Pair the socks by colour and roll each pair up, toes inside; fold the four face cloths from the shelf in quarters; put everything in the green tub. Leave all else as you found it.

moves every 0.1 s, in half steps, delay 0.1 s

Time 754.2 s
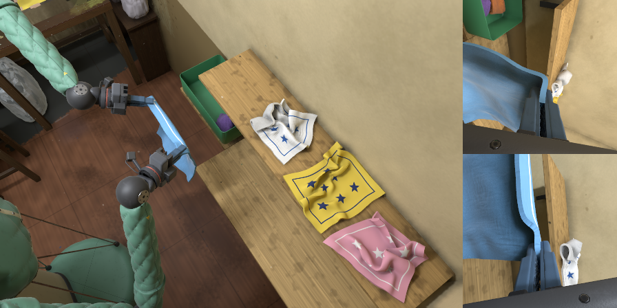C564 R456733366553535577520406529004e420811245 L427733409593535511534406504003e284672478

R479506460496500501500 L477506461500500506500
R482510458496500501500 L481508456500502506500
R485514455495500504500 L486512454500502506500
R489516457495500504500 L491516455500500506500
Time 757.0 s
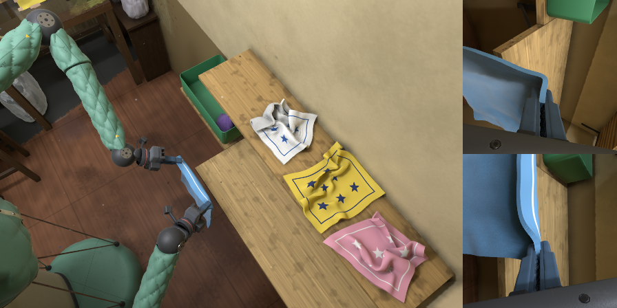C564 R473799343549550571528413541003e393817199 L444799386586551510550414506003e335705468

hold
hold
hold
L496498501
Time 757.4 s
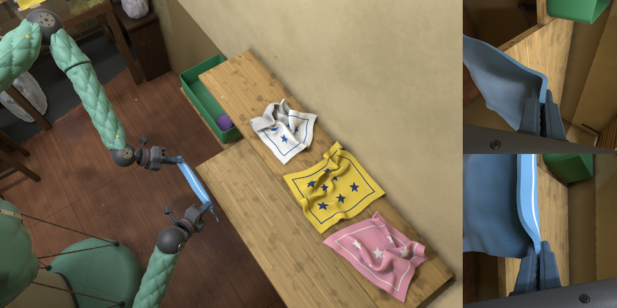C564 R473798343549550571528413541003e393817199 L444799386586551510550414506003e335705468

R497496503
L496498501
hold
hold
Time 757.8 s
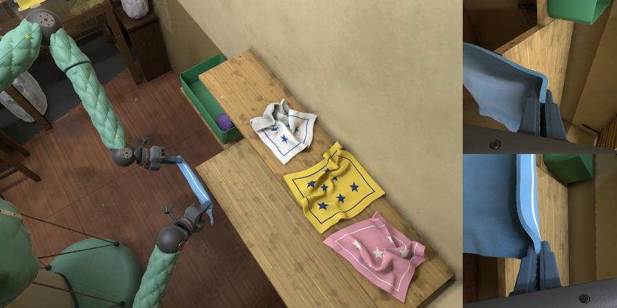C564 R473798343549550571528413541003e393817199 L444799386586551510550414506003e334705468

hold
hold
hold
hold
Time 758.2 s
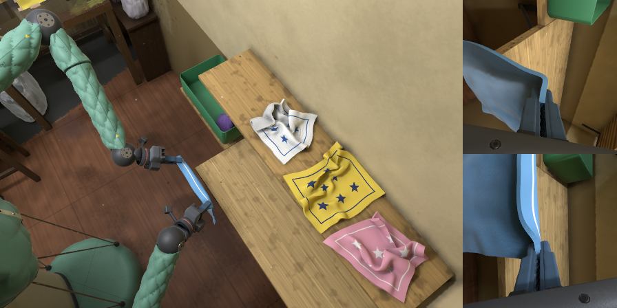C564 R473798343549550571528413541003e393817199 L444799386586551510550414506003e334705468

hold
hold
hold
hold
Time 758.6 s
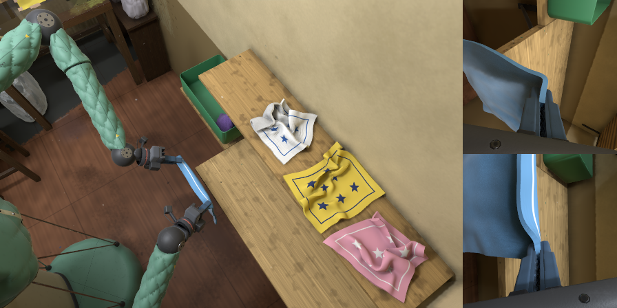C564 R473798343549550571528413541003e393817199 L444799386586551510550414506003e334705468

hold
hold
hold
hold
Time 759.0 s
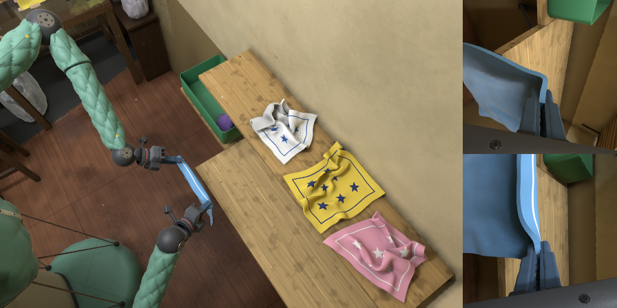C564 R473798343549550571528413541003e393817199 L444799386586551510550414506003e334705468

hold
hold
hold
hold
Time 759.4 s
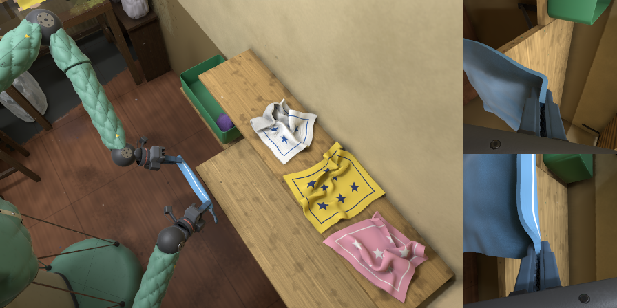C564 R473798343549550571528413541003e393817199 L444799386586551510550414506003e334705468

hold
hold
hold
hold
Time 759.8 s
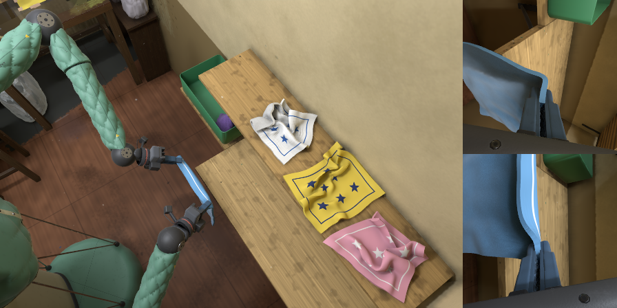C564 R473798343549550571528413541003e393817199 L444799386586551510550414506003e334705468

R505498503 L504498505
R512500508 L512500511
R523502517 L523502517
R531504521 L532504522
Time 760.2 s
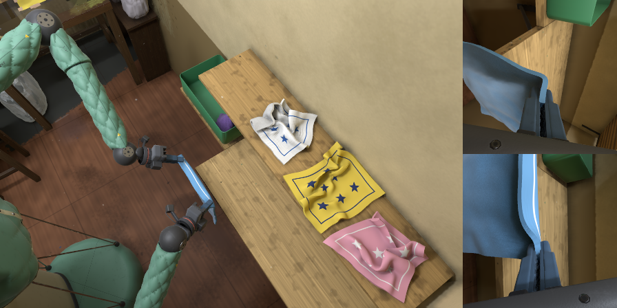C564 R475799345549550571528413541003e395817201 L447799388586551510550414506003e335705468

R538504525e531500536 L539504527e515498493
R542504527e532500541 L542504527e518498493
R539504527e531498539 L539502527e518498493
R538502525e531496536 L538502525e518500493
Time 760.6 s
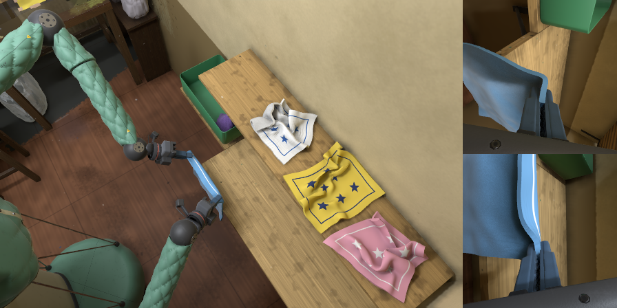C564 R484801351549550571528413541003e401817208 L456801394586551510550414506003e337705467

R534502524e529496533 L534502524e516500491
R532502522e526496533 L531502521e516502491
R532500522e527494535 L532500522e516502491
R535502522e527494535 L534502524e519502491
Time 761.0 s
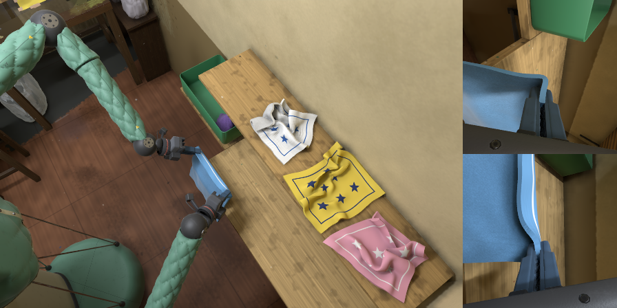C564 R492802356549550571528413542003e406816213 L463802399586551510550414506003e339705466

R535502522e529494536 L534504524e521502490
R532502522e527494535 L534502524e521504490
R531502521e526492533 L531500524e519504489
R530500519e525492532 L527500519e518504490
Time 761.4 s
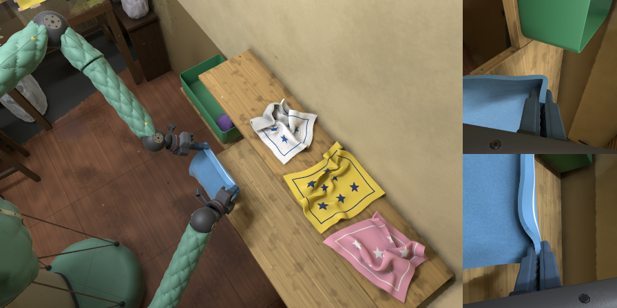C564 R498803361549550571528413541003e409815218 L470803403586551510550414506003e341704465

R526498517 L526500517e516506491
R520500514 L520500514e518506490
R513500509 L513500512e516502491
R507498505 L508498506
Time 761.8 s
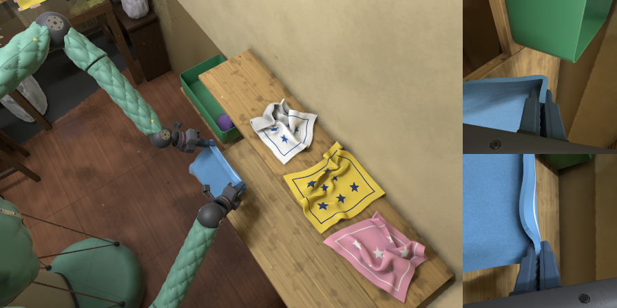C564 R504804364549550571528413542003e413814222 L475804407586551510550414506003e343705464

R501496502
hold
hold
hold
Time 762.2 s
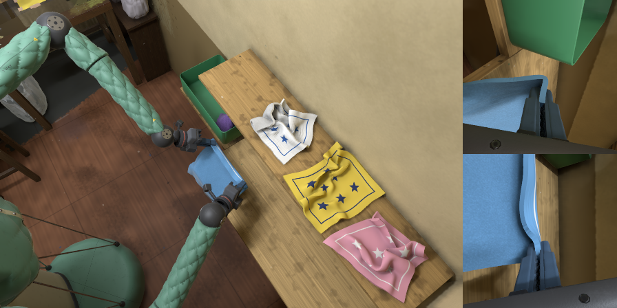C564 R505803365549550571528413541003e414814223 L476804408586551510550414506003e344704463

L497498500
hold
hold
hold
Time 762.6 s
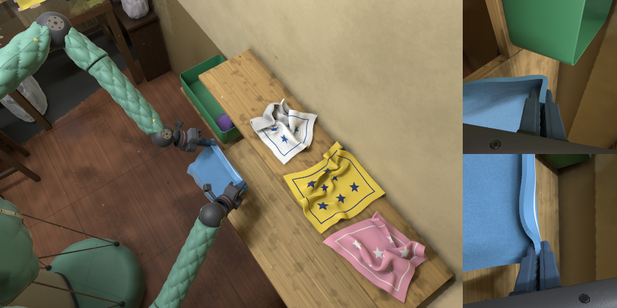C564 R505804365549550571528413541003e414814223 L476804408586551510550414506003e344704463

hold
hold
hold
hold
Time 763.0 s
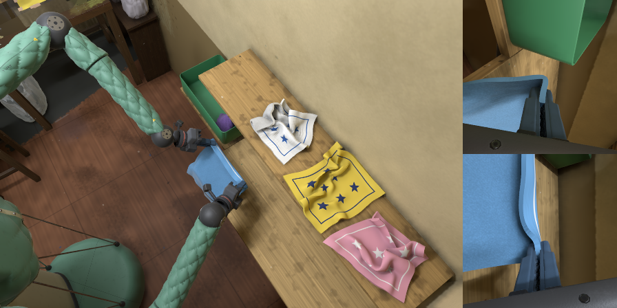C564 R505803365549550571528413541003e414814223 L476804408586551510550414506003e344704463

hold
hold
hold
hold
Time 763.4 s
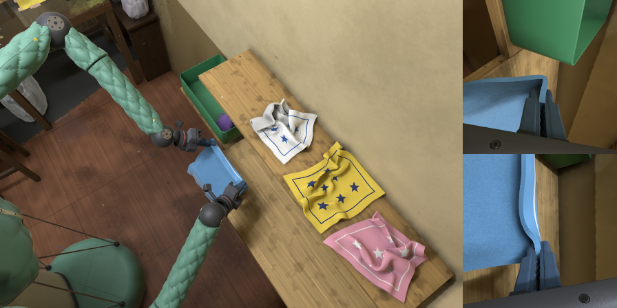C564 R505804365549550571528413541003e414814223 L476804408586551510550414506003e344704463

hold
hold
hold
hold
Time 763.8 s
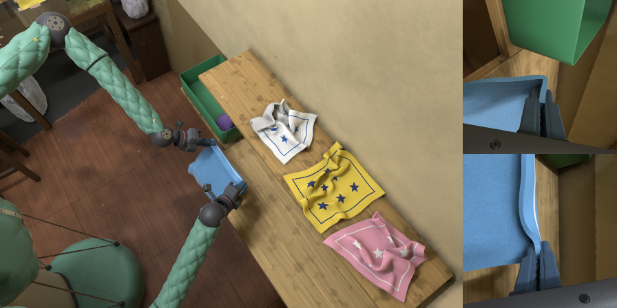C564 R505804365549550571528413541003e414814223 L476804408586551510550414506003e344704463

hold
hold
hold
hold
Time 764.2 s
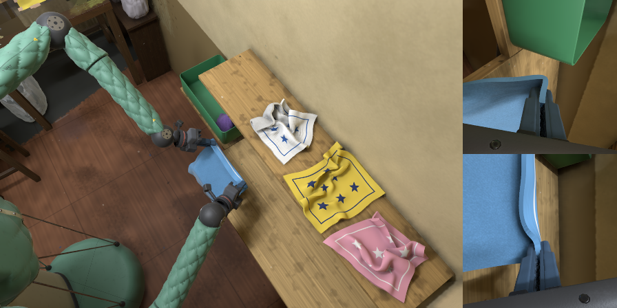C564 R505804365549550571528413541003e414814223 L476804408586551510550414506003e344704463

hold
hold
hold
hold
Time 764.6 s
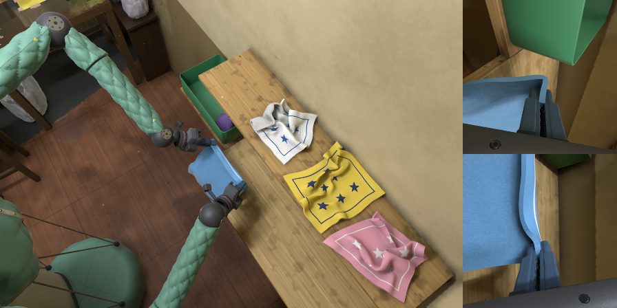C564 R505804365549550571528413541003e414814223 L476804408586551510550414506003e344704463

hold
R500496500 L500496500
R503496503 L501496502
R507494505 L504494505
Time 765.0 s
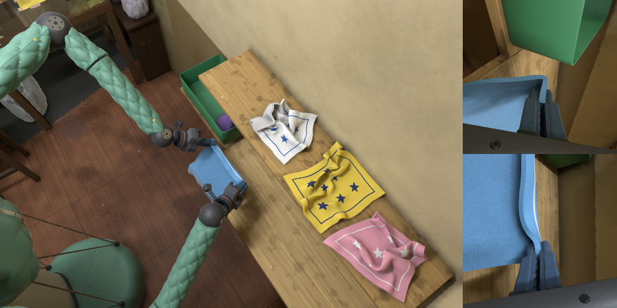C564 R505803365549550571528413541003e414814223 L476804408586551510550414506003e344704463

R508494506 L508494506
R509494508 L509494508
R511494506 L509494508
R512492508 L512492508
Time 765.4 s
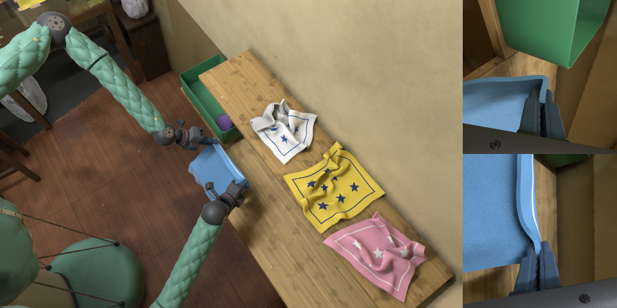C564 R508803367549550571528413541003e416813225 L479803409586551510550414506003e345704463

R512492508 L512492508
R509492508 L509494508
R508494506 L508494506
R505496503 L507494505
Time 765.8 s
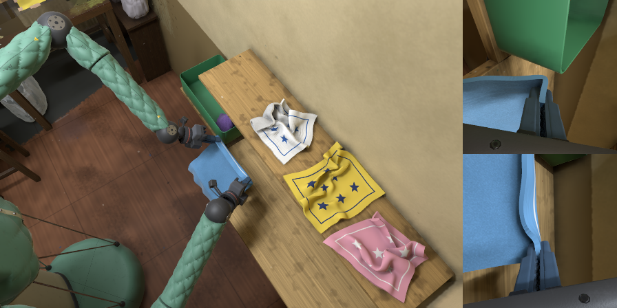C564 R510802368549550571528413541003e418812227 L481802411586551510550414506003e346703463

R504496502
L500496503
L498496501
R497496500
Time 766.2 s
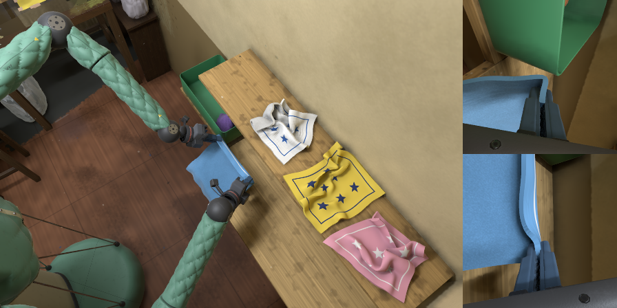C564 R511802369549550571528413541003e419811227 L482802412586551510550414506003e346703462

hold
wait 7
R497494500 L497494500
R500490500 L498492501
R501486502 L500488503
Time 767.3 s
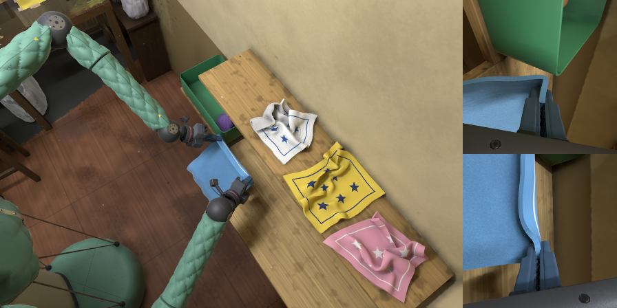C564 R511801369549550571528413541003e419811227 L482802412586551510550414506003e346703462

R501484502 L501486502e509496495
R498486501 L500486500e509496495
R498488501 L498488501e509496495
R497496500 L496496501e509500495
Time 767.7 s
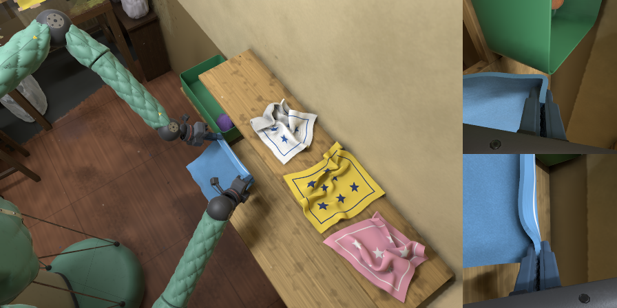C564 R511799369549550571528413542003e420810228 L483799412586551510550414506003e346701463

R495502497 L494500500e510510494
R490510495 L490510495e510514494
R489514494 L489514494
R486518493e488510505 L488520492
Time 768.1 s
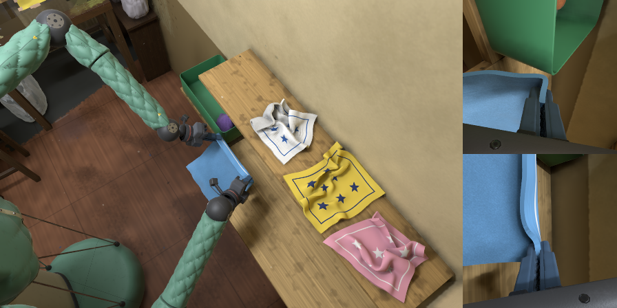C564 R510801369549550571528413541003e419811227 L482801412586551510550414506003e346701463

R485520492 L485520492
R484524490 L481524490
R482522489 L481522490
R482518489 L482520489
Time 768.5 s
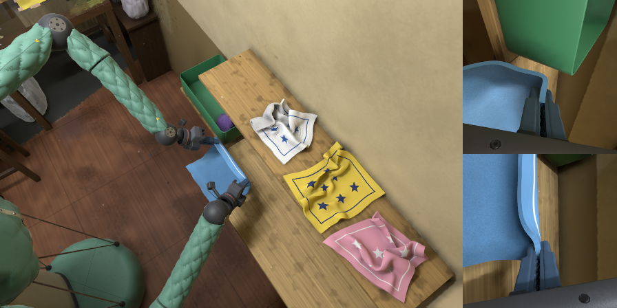C564 R508806367549550571528413541003e416813226 L479806410586551510550414506003e345705463

R482518489 L482518489
R482516489 L482514489
R482512489 L482512489
R481510487 L481512487e500522497
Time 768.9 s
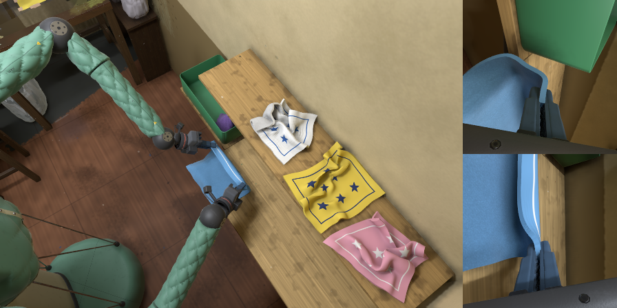C564 R504810365549550571528413541003e412814222 L476810408586551510550414506003e344709463

R478512487e482508494 L477512486500500497500e500520497
R477510486502500499500e481510493 L477508486
R476510484e481510490 L477508486
R476508484502500499500 L476508484502500499500
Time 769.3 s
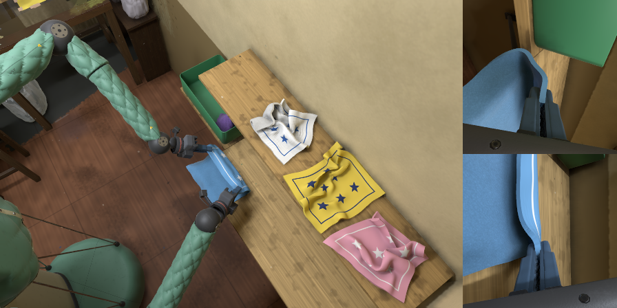C564 R499813361549549572528413541003e406817218 L471813405586549510549413506003e342713464

R477508486503500500500 L474510485500500497500
R477510486503500500500 L474510485
R477506486503500497500 L477506486500500497500
R476506484503500497500 L477506483502500496500
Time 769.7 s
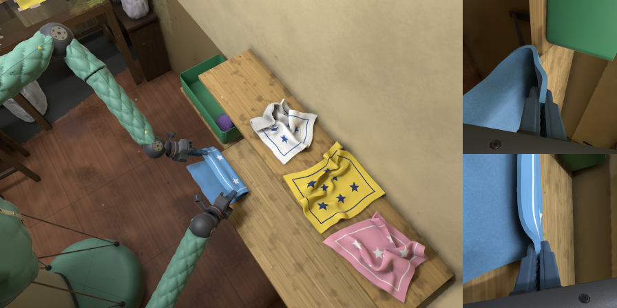C564 R495815358550547573527412539003e402818214 L466815402587548510547412506003e339717465

R476506484505500496500 L476508484500500494500
R474508483506500495500 L474508483501500492500
R472508482508500493500 L473506484502500490500e489532499
R473504484509500495500 L473506484502500490500e489530499
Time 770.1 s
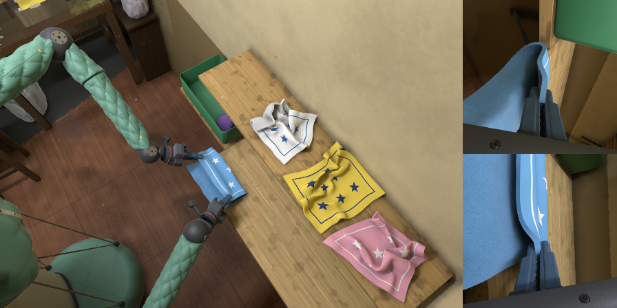C564 R490817355551544574525410536003e397819210 L462817398589544510544410505003e337722465

R477502486509500495500 L477502486501500492500e490528498
R485502489 L484504487501500492500e493526498
R489502494503500497500 L491500492e497518497
R495500497503500497500
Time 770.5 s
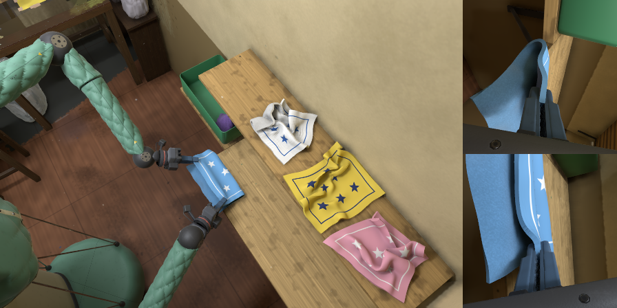C564 R486818353552539576522408532003e391820206 L457819396592539511538408505003e334727465

hold
hold
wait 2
R496498498 L496498498500500497500
R493498495 L493500495
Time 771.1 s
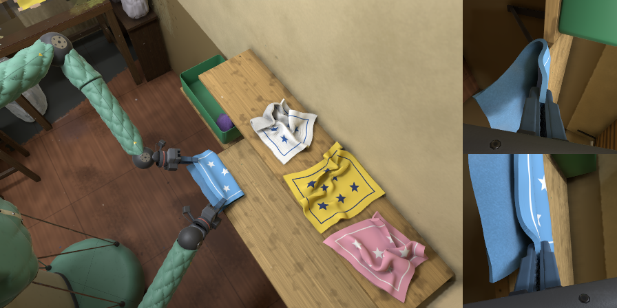C564 R486818353552537576521407531003e390820206 L457819396592538511538408505003e334728465

R490500495502500499500 L489500494500500497500
R489500494503500497500 L489500494502500496500
R487502491505500496500e484506500 L488502492500500494500
R485502489 L485504489500500494500
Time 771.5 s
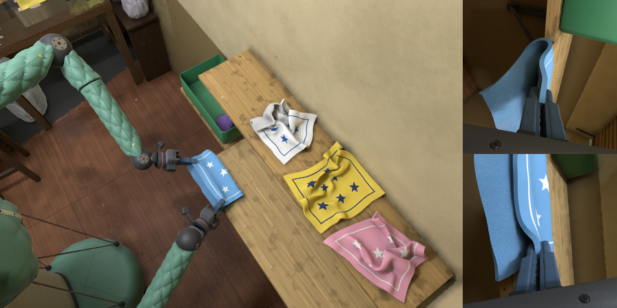C564 R484819352553536577520407530003e388821205 L456819395592537511536407504003e333730465

R484504487503500497500 L484504487500500494500
R485502489505500496500 L485502489
R487504491505500496500 L487502491502500496500
R489504491 L487502491502500496500e502512496
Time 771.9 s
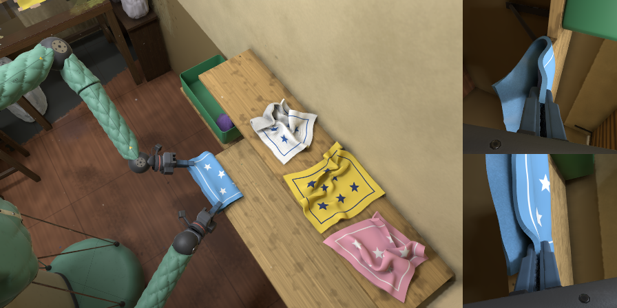C564 R482820350553533578519406528003e384821202 L453820393594534511533406504003e331733465

R492502494503500500500 L491502492e505508496
R493498495 L493500495500500497500e503506497
R496498495502500499500
hold
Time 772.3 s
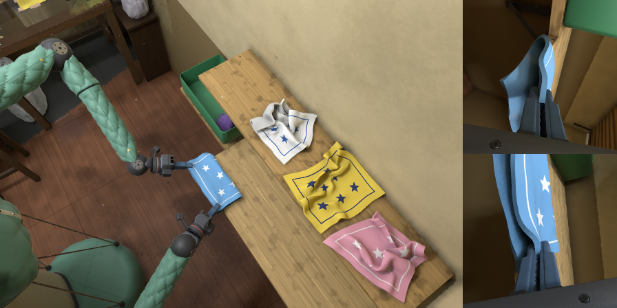C564 R480821348553532578518405526003e382822201 L451821391594532511532405504003e331735465

hold
R498496501
hold
hold
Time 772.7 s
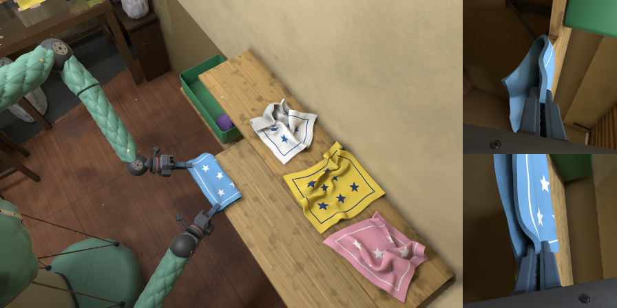C564 R480821348554531578518405526003e381822201 L451821391594532511531405504003e330735465

R499496498500500500510 L499494498500500500510
R500492500 L502492499
R500490500 L502490499
R500488503502500499507 L502490499500500500507
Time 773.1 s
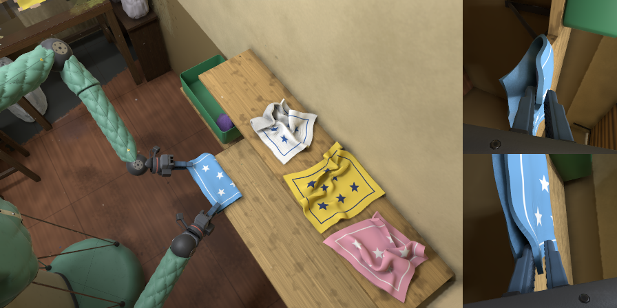C564 R480820348554531578518405526013e382822201 L452821391594532511532405504013e331734465

R500488503 L500490500
R498490501500500500500 L500490500
L500494500
R499498498
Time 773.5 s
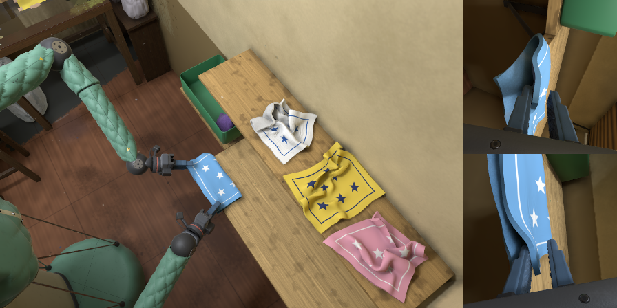C564 R480819349554531578518405526020e382822201 L452819391594532511532405504020e331733465

R500500497 L496500501
R502500493 L493500504
R504498486 L489500509
R506498482 L486498512
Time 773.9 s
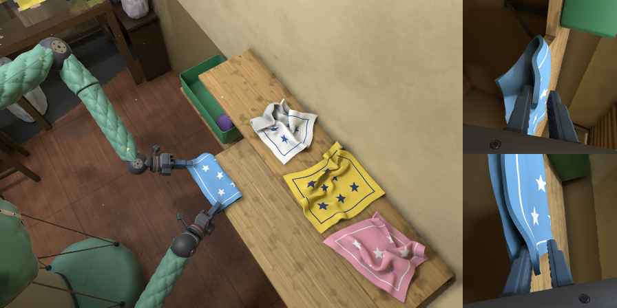C564 R481820348554531578518405526020e383821200 L451820392594532511532405504020e330734465

R509498479 L483498514
R509498477 L480498517e485494507
R509498477 L480500520e481496509
R509500477 L482498519e482498507
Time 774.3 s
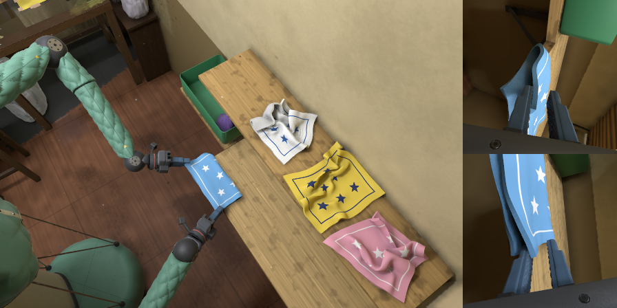C564 R483820343554531578518405526020e385818195 L447820396594532511532405504020e325733467

R507500478 L485498516e484500506
R507498481 L485498516e487496506
R504496486 L488498510
R502498490 L491498505
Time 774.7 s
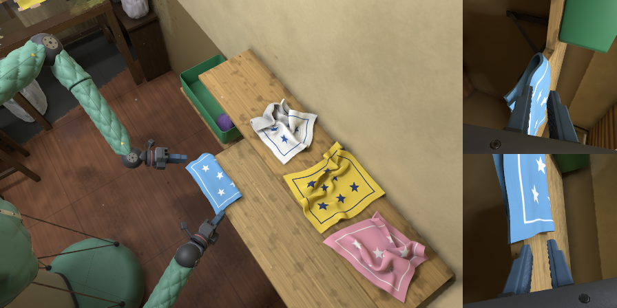C564 R485820339554531578518405526020e386817192 L445820399594532511532405504020e322732469

R500498494
hold
hold
R497488497500502500503 L500498503500500497505
R498478494500504500505e492508515 L498498504500496497511
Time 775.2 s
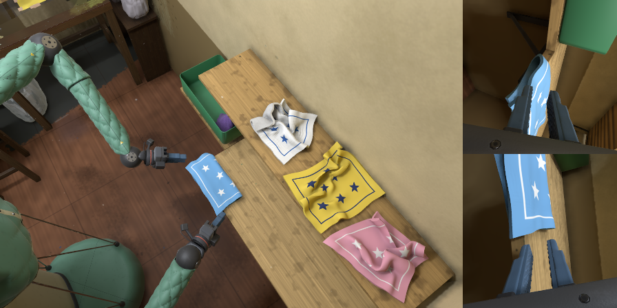C564 R485820338554531578518405526020e386816190 L444820399594532511532405504020e321732469

R496464490500506500500e487510516 L497500508500492494500
R498452486500506500500e487510516 L498502510502490493513
R498440483500508500500e490512516 L499506514502488493500
R500436482500510500505e493510519 L500504516502486490505
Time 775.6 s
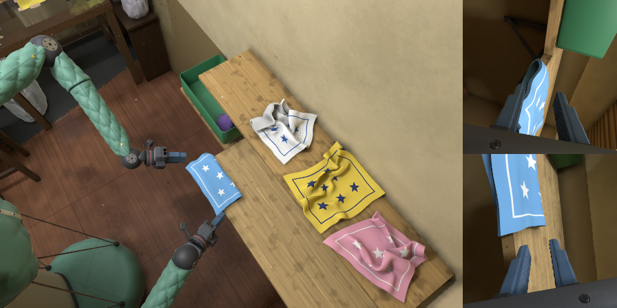C564 R485813336556531577519405525025e383818192 L444821401595528516528404505036e320735468

R501434483500510500500e499508520 L499506517502486490500
R505432485502508499500e507506520 L500506518502484490506
R508434488500506497500e515504521 L502506517502484490500
R512432490500506500505 L502506514504484489505
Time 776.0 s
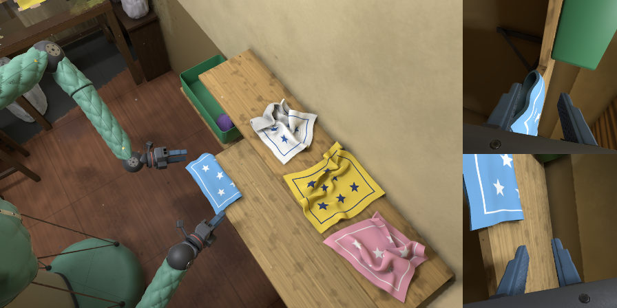C564 R486798333562531572520405524030e382819195 L445823405594521527520402506047e321742466

R520424493500506500500 L505502512503486492500
R526418493500508500500e547496533 L504504507503488492504
R530412495500508500500e554494538 L507500508503488492500
R534410497500506500505e561490540 L507504508503488492505
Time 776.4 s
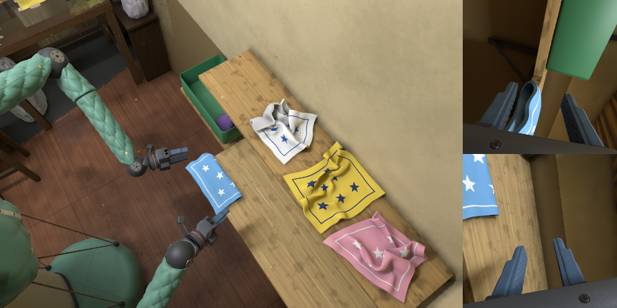C564 R490785331565531570521405523035e388819199 L446824408592515536514401506056e322746464

R538404499500506500500e572486541 L511502509503488492500
R540406500500506500500e573482542 L512502508503488492505
R540408500502506499500e573480542 L512502508503486492500
R538414501502506499505e569476541 L511500506505486493504
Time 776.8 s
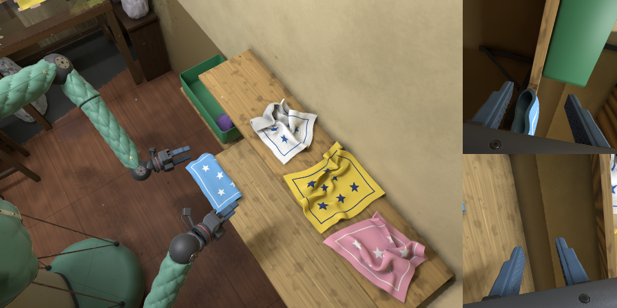C564 R499764331568531566523405522040e404815208 L449825410589508545507400504066e326752460

R535422501e565476539 L511502506505488493500
R533426501499504498500e562474539 L511500506503490495505
R527438501e553476534 L508502506503492495500
R523446502500504500505e545478530 L507498505503494495504
